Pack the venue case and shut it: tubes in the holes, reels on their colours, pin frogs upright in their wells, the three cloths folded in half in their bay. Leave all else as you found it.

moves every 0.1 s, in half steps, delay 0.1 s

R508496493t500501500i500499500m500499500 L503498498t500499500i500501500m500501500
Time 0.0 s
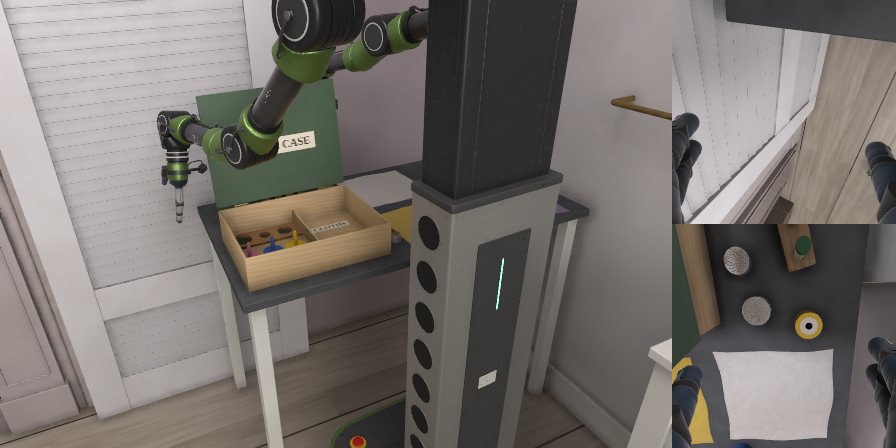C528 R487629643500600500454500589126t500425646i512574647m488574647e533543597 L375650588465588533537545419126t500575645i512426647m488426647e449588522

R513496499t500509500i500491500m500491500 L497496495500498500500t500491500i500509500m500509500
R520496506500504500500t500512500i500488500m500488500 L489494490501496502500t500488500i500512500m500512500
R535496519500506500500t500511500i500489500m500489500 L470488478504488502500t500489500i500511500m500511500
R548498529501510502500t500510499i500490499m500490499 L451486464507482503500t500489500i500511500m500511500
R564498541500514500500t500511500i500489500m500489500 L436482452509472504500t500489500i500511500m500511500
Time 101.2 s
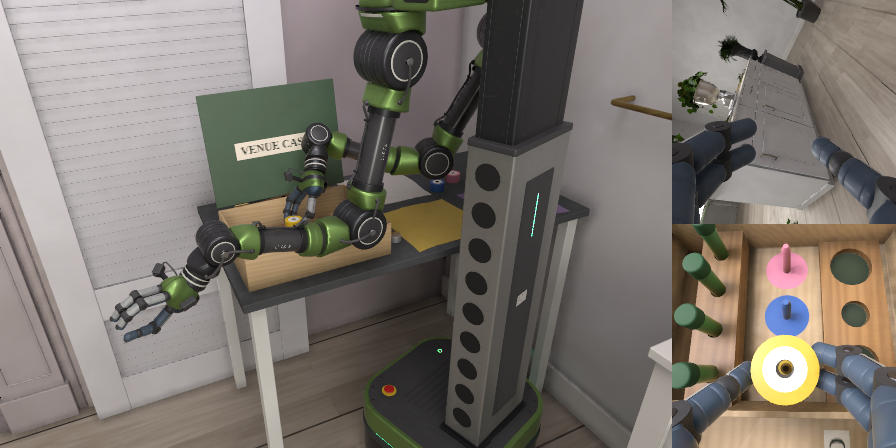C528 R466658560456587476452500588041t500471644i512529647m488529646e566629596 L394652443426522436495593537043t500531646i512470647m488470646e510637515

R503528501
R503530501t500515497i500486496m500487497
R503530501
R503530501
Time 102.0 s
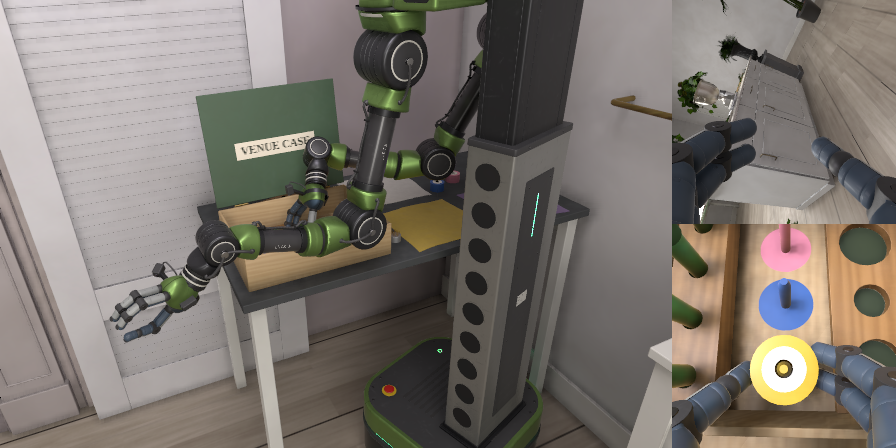C528 R466668560456587476452500588041t500471645i512529646m488528646e568630597 L394652443426522436495593537043t500531646i512470647m488470646e510637515

hold
hold
R502500499
hold
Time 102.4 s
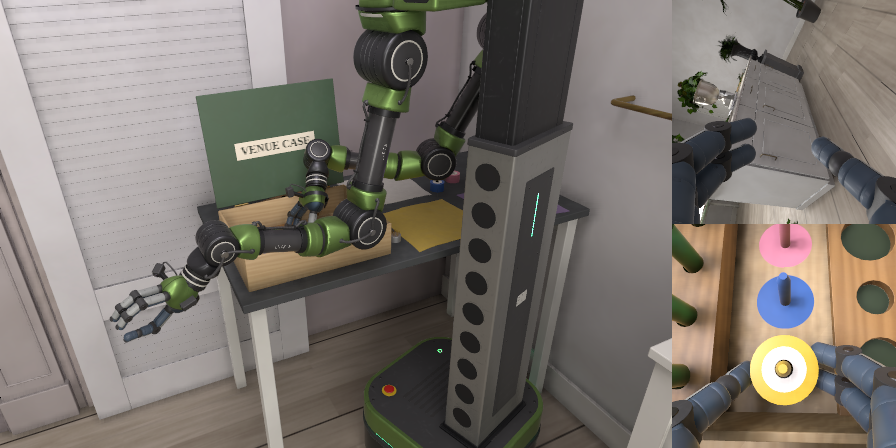C528 R466669560456587476452500588041t500471645i512529646m488528646e568630597 L394652443426522436495593537043t500531646i512470647m488470647e510637515

hold
hold
Rt500512497i500490498m500491498
Rt500504499i500497499m500497499
Rt500499500i500501500m500501500
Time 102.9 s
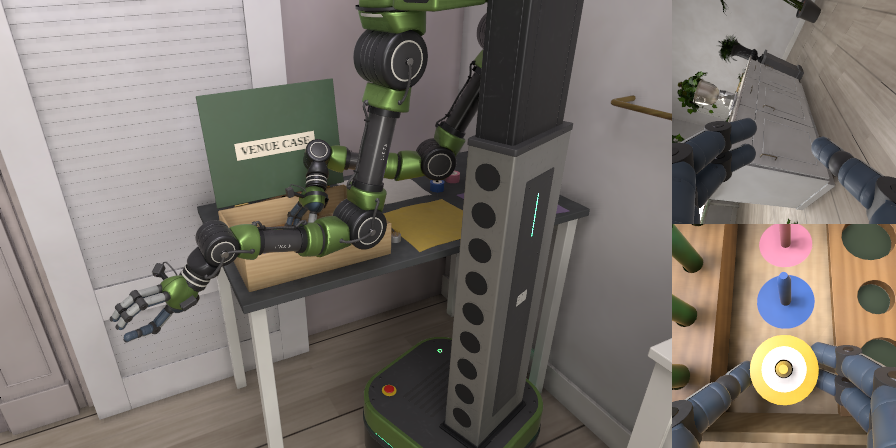C528 R466670560456587476452500588041t500471645i512529646m488528646e568630597 L394652443426522436495593537043t500531646i512470647m488470646e510637515

Rt500498500i500502500m500502500
Rt500497500i500503500m500503500
Rt500496500i500504500m500504500
Rt500495500i500505500m500505500
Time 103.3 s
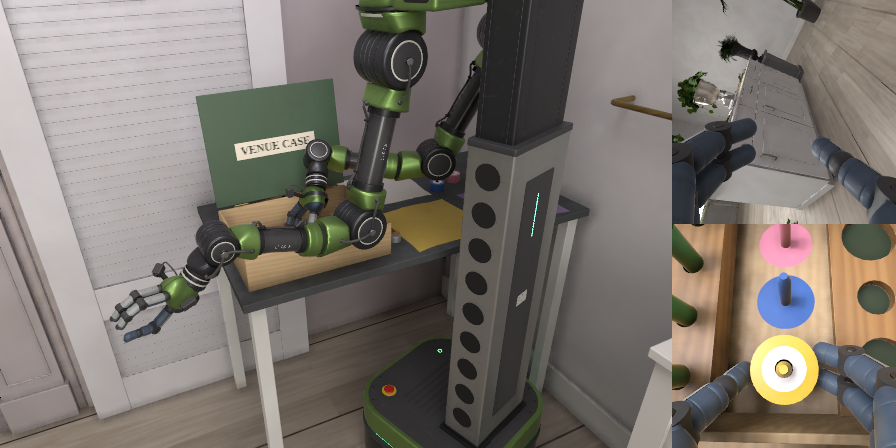C528 R466670560456587476452500588046t500468645i512531646m488531646e568630597 L394652443426522436495593537043t500531646i512470647m488470646e510637515

hold
hold
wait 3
R503490501
R505478501
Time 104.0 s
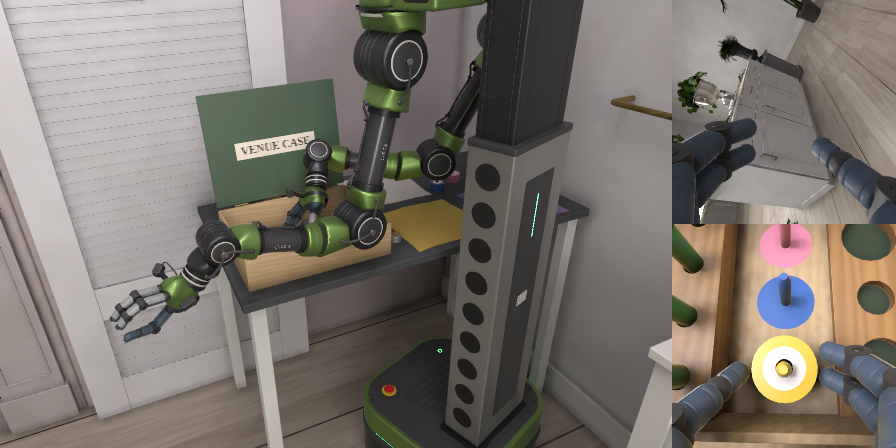C528 R466670560456587476452500588055t500463645i512536646m488535646e568630597 L394652443426522436495593537043t500531646i512470647m488470647e510637515

R507454503
R511436507500502500500
R524424521498510501500
R540426535498520504500
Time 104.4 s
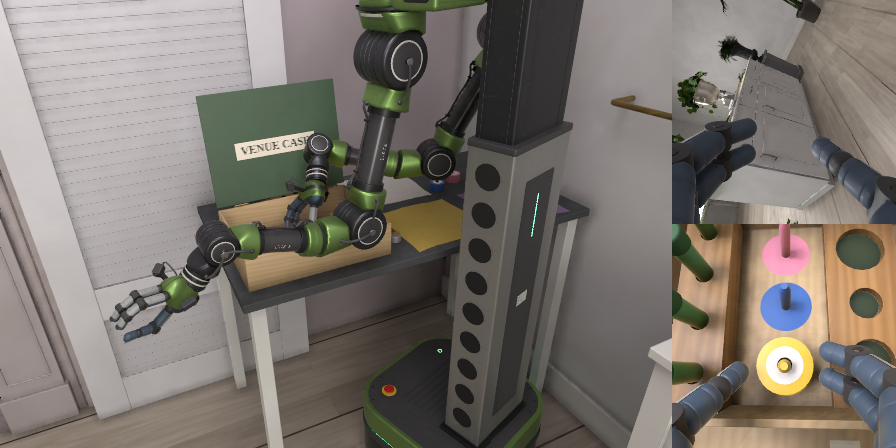C528 R467663560456587476452500588055t500463645i512536646m488535646e568630597 L394652443426522436495593537043t500531646i512470647m488470646e510637515

R552436548498528504500
R555450553499532505500
R556464558499534505500
R552476560499536505500
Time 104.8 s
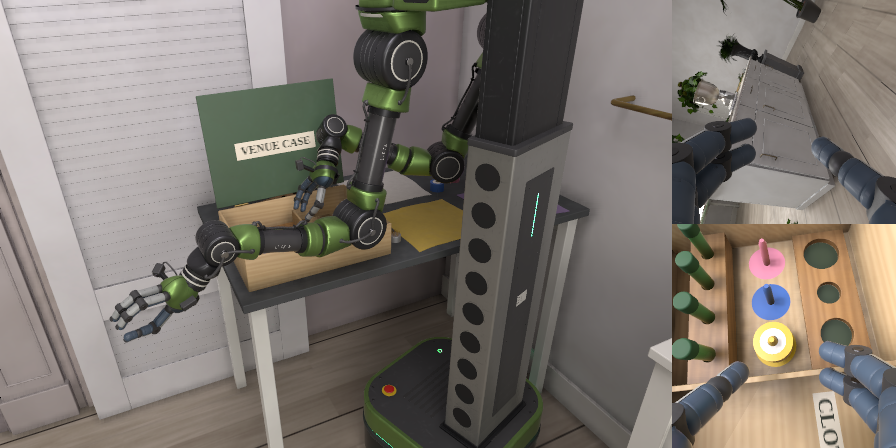C528 R474652567451585482465500594055t500463645i512536646m488535646e576634599 L394652443426522436495593537043t500531646i512470647m488470646e510637515

R548482557498534504500
R544488553498532504500
R537492546499526503500
R530496538500522504500
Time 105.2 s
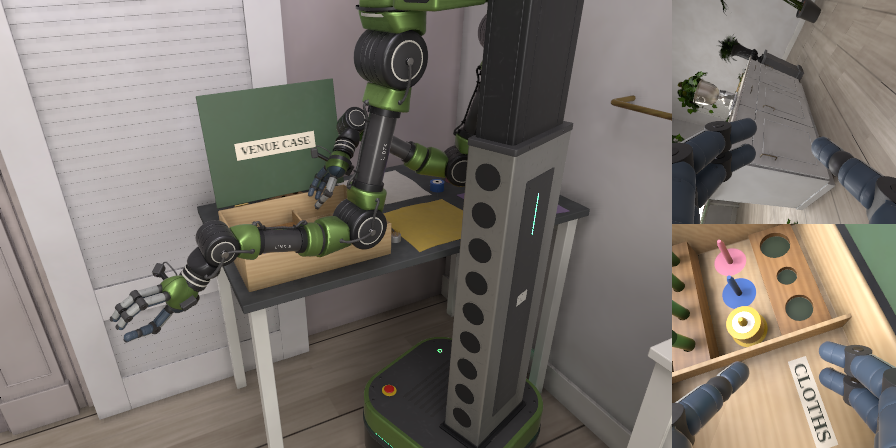C528 R482648577446584491485501599055t500463645i512536646m488535646e588637600 L394652443426522436495593537043t500531646i512470647m488470646e510637515

R521496527501516502500
R515498517501510502500
R508498509
hold
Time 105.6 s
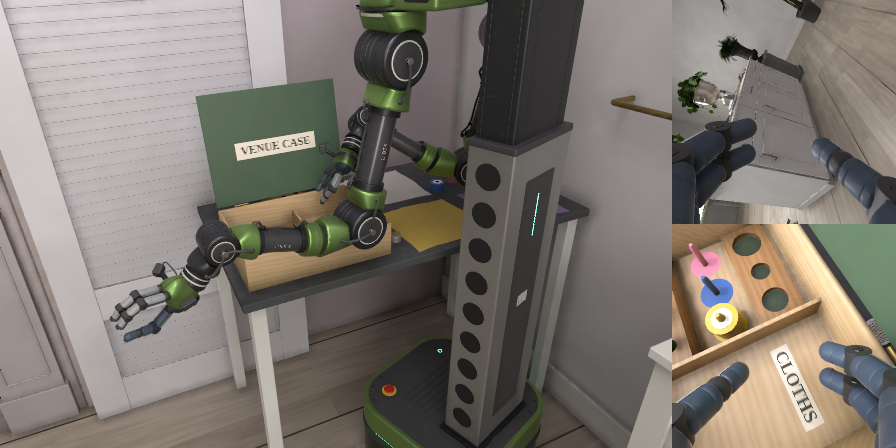C528 R486648583444583497495501600055t500463645i512536646m488535646e595639601 L394652443426522436495593537043t500531646i512470647m488470646e510637515

hold
hold
R502498499
R502488499e500488500 L503488501e500490500
R502470499e500472500 L503470501e500472500
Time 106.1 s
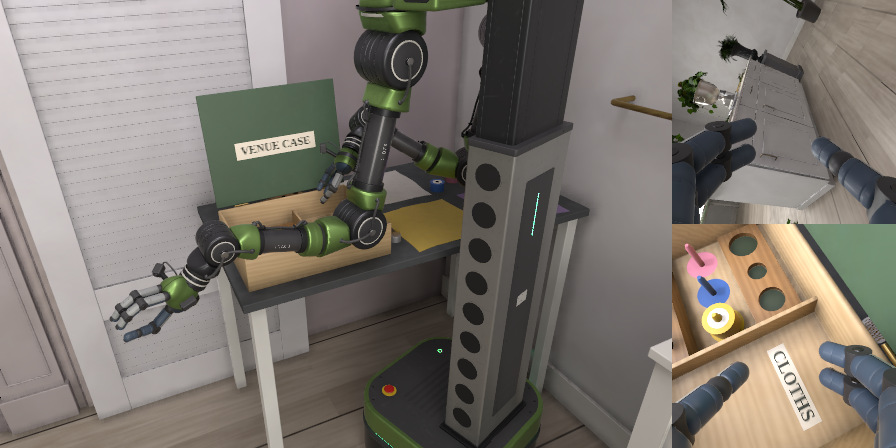C528 R486648584444583498496500600055t500463645i512536646m488535646e595639601 L394652443426522436495593537043t500531646i512470647m488470646e510637515

R503454501e500456500 L503452501e500456500
R504448500e500448500 L503446498e500448500
R504454500e500452500 L503452498e500452500
R503468501e500468500 L502468499e500468500
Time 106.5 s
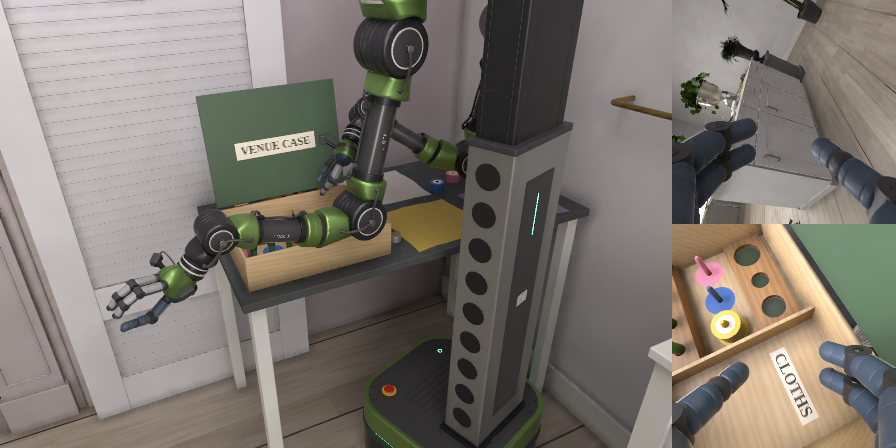C528 R486641584444583498496500600055t500463645i512536646m488535646e595633601 L394645443426522436495593537043t500531646i512470647m488470646e510631515

hold
hold
R502498499
hold
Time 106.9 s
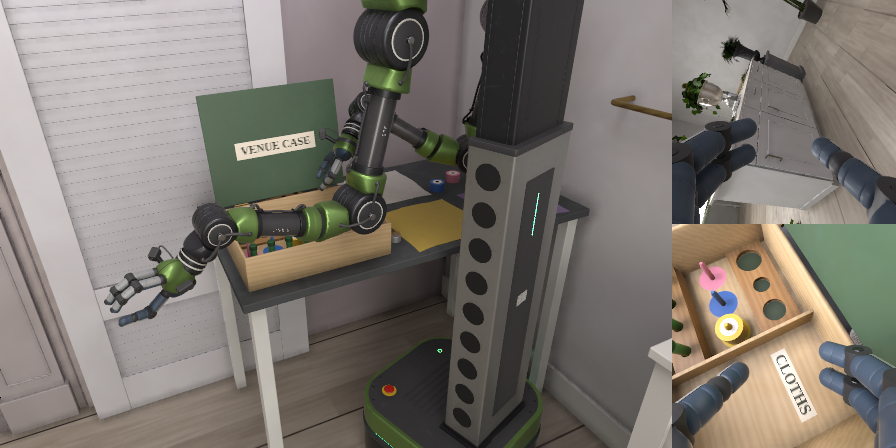C528 R486638584444583498496500600055t500463645i512536646m488535646e595629601 L394642443426522436495593537043t500531646i512470647m488470646e510627515

hold
L504498500
B498504493
B493514478
B487527460
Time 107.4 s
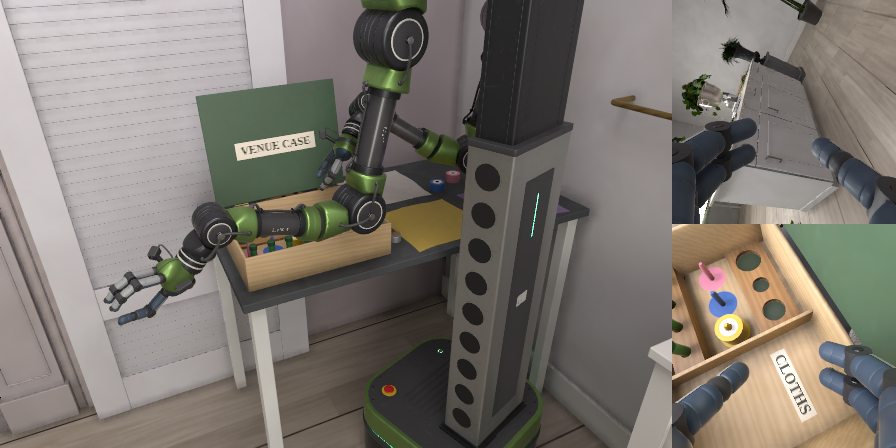C528 R487638584444583498497500600055t500463645i512536646m488535646e595629600 L392642445425521437496593537043t500531646i512470647m488470646e509627515

L499502494500500500500 B482538445
B480544437
B480544437
L500500500 B483538445
